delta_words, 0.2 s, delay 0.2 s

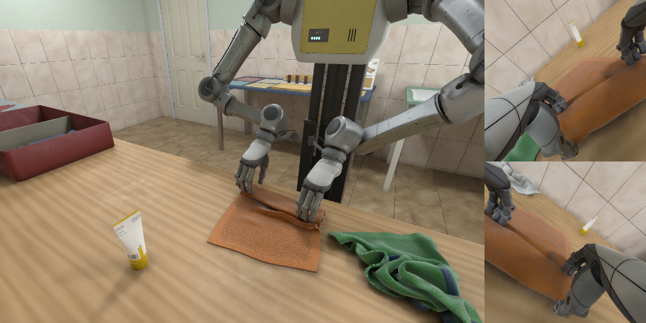R 39 438 689, -4 100 -4, -64 -6 -77, 58, tips 13 14 134, 25 88 135, 6 88 135, -11 89 132. L 192 437 562, -3 100 -4, 64 5 77, 69, tips 12 -9 134, 25 -93 135, 6 -94 135, -11 -94 131. Base. Camera 473, 0 45 89, 100 1 0

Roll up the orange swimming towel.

R right 1 down 16 tipaway 0 open 1t500500500i500500500m500500499r500500500 L down 16 tipaway 0t500500500i500500500m500500500r500500500
